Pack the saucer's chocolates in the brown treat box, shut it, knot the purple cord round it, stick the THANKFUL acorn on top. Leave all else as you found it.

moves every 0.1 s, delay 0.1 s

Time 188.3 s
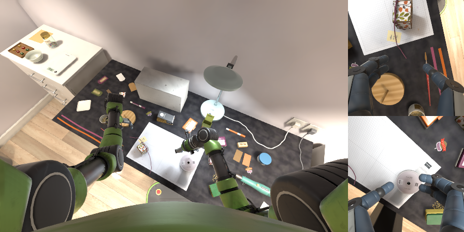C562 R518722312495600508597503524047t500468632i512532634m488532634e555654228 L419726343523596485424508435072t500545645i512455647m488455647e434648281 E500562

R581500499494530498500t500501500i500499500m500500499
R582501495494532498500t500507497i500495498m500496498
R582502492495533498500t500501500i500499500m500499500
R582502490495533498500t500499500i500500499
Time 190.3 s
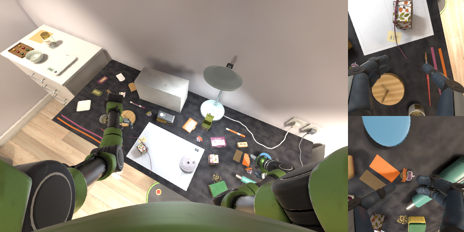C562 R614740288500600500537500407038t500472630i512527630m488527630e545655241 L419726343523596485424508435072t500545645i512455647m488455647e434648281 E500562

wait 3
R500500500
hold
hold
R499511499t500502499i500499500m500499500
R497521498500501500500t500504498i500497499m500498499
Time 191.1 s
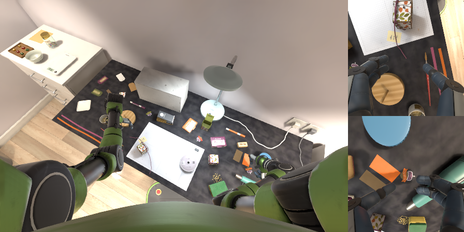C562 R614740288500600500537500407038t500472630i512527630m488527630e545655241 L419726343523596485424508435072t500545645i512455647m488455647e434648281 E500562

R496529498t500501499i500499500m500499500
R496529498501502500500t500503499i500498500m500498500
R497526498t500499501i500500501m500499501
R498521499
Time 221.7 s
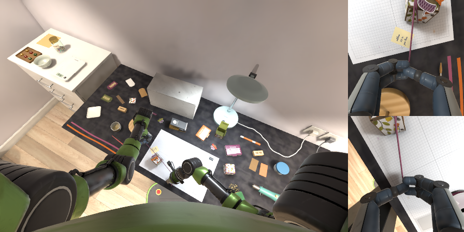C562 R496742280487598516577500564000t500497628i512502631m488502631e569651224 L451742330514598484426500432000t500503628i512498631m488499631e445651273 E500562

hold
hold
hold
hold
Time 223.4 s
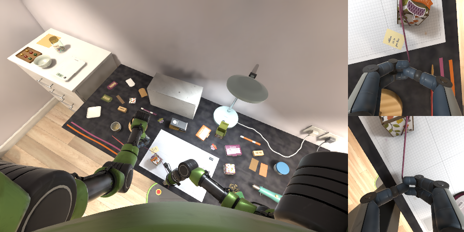C562 R491742278487598516577500564000t500497628i512502631m488502631e570652227 L448742325514598485427500432000t500503628i512498631m488499631e443653267 E500562

hold
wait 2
Rt500507496i500493496m500493496 Li500507496m500507496
Rt500498503i500502503m500503503 Lt500502503i500498503m500497503
R501499499t500476514i500521512m500521512 L499499499t500523514i500479512m500478512
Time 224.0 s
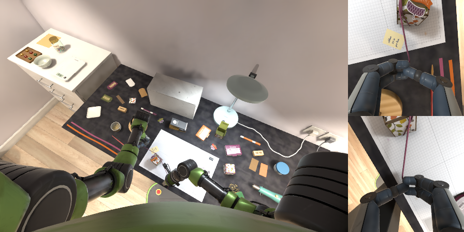C562 R491742277487598516577500564000t500497628i512502631m488502631e570652227 L448742325514598485427500432000t500503628i512498631m488499631e443653267 E500562

Rt500460516i500533513m500533513 Lt500540516i500467513m500467513
Rt500463512i500537511m500537511 Lt500537512i500463511m500463511
Rt500476505i500526506m500526506 Lt500523505i500474506m500474506
Ri500514502m500514502 Li500486502
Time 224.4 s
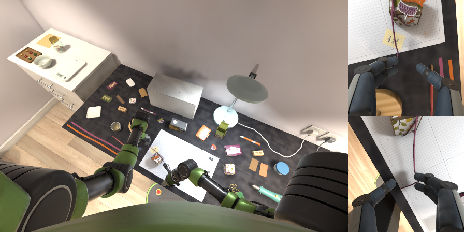C562 R491742277487598516577500564049t500464644i512530645m488531644e570652227 L448742325514598485427500432049t500536644i512470645m488470644e443653267 E500562

hold
Rt500499500 Lm500498500
Lt500501500i500499500
L499499500
R501500499
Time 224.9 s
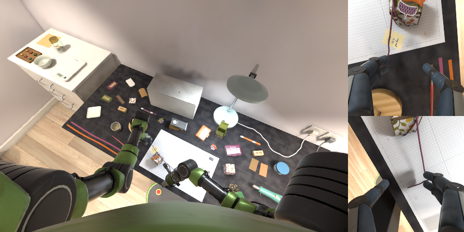C562 R491742277487598516577500564073t500454646i512544647m488544646e570652227 L448742325514598485427500432072t500545646i512456647m488456647e443653267 E500562

hold
R501499498 L499499500
R501499498
R501499498 L499499500
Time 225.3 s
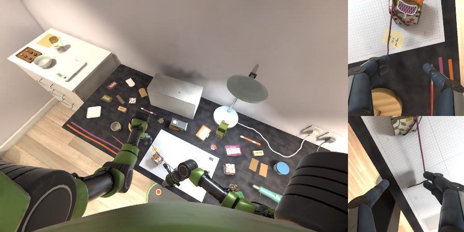C562 R491742277487598516577500564073t500454646i512544647m488544646e570652227 L448742325514598485427500432072t500546646i512456647m488456647e443653267 E500562

hold
R501499499 L499499500
R501499499 L498499500
R502499499
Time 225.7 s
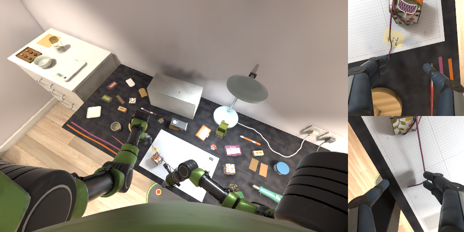C562 R491742277487598516577500564073t500454646i512544647m488544646e570652226 L447742325514598485427500432073t500546646i512456647m488456647e443653267 E500562

hold
R501499498 L499499500
hold
R501499498 L499499500
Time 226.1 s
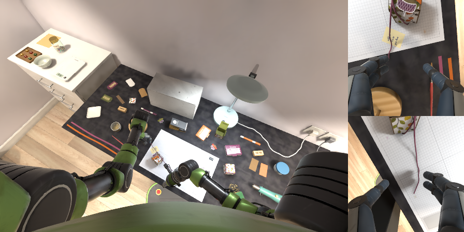C562 R492742277487598516577500564073t500454646i512544647m488544646e571651226 L447742325514598485427500432073t500546646i512456647m488456647e443653267 E500562

hold
L498499499
R501500499
L498499500
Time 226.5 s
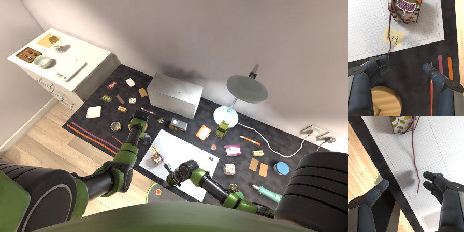C562 R492742276487598516577500564073t500454646i512544647m488544646e571651226 L447742325514598485427500432073t500546646i512456647m488456647e443653267 E500562

R502499499
hold
R501499498 L499499500
R501500498
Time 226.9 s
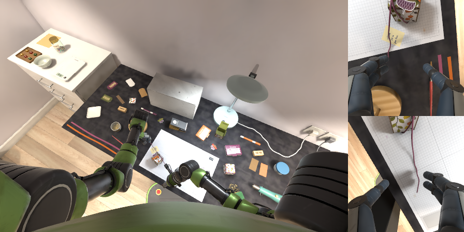C562 R493741276487598516577500564073t500454646i512544647m488544646e571651225 L446741326514598485427500432073t500546646i512456647m488456647e443653267 E500562

R501500498
L499499499
R502497499 L498497500502500500500
R503485498 L497486500506500499500
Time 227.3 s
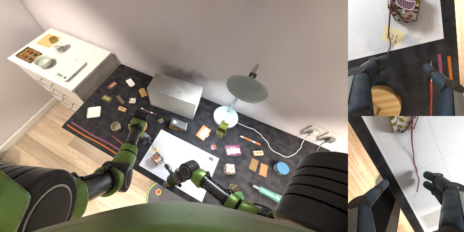C562 R493741276487598516577500564073t500454646i512544647m488544646e571651225 L446741326514598485427500432073t500546646i512456647m488456647e443653267 E500562

R504472497 L496473500512499499500
R504462496 L495462499516499499500
R505461496 L495460498517499500500
R504472497 L497470498512499500500
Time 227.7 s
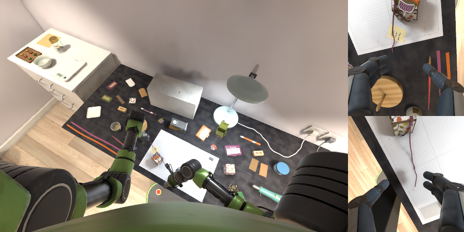C562 R494733275486598516577500564073t500454646i512544647m488544646e574650222 L444733326515599498428510432073t500546646i512456647m488456647e442654258 E500562

R502485499 L498484499
hold
hold
hold
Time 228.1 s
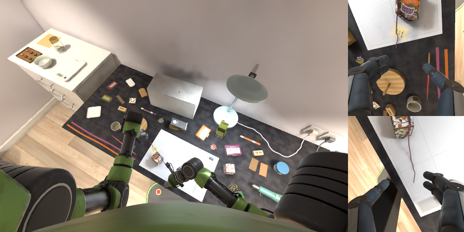C562 R495727275487598516577500564073t500454646i512544647m488544646e576649221 L444727327515599506428515432073t500546646i512456647m488456647e441655251 E500562

hold
R509487500499498498500 L491487497506497500500
R518475501499496497500 L482475495512494500500
R525464503498494497500 L474465494514491500500
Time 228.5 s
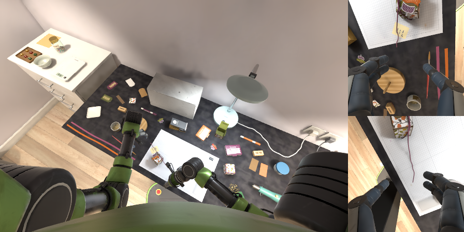C562 R496725275487598515576500565073t500454646i512544647m488544646e576649220 L442725326515598509429517432073t500546646i512456647m488456647e441655249 E500562

R526462503498494496500 L472462494513490500500
R527461504498493496500 L472462495511490500500
R526464504498494496500 L473464496509491501500
R519474503498495497500 L481475497506494501500
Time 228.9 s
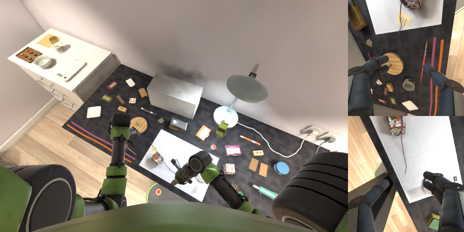C562 R505713277490599512571499570073t500454646i512544647m488544646e574647214 L433713326514596525437528427073t500546646i512456647m488456647e441655240 E500562

R510486502 L490486498
hold
R501498500
hold
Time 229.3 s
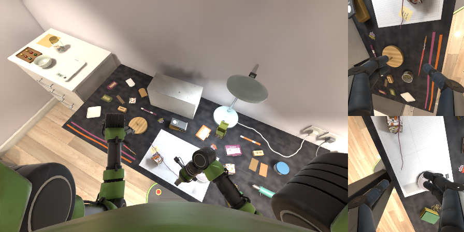C562 R509708277491599510569498573073t500454646i512544647m488544646e572647212 L430708325512595529440530426073t500546646i512456647m488456647e441655236 E500562

hold
hold
hold
hold
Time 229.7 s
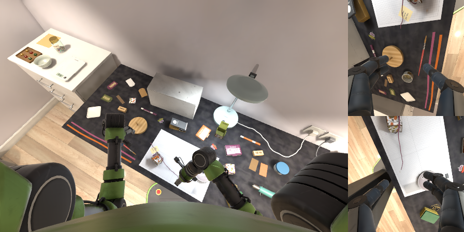C562 R509708277492599510569498573073t500454646i512544647m488544646e572647212 L430708325512595529440530426073t500546646i512456647m488456647e441655236 E500562

hold
hold
hold
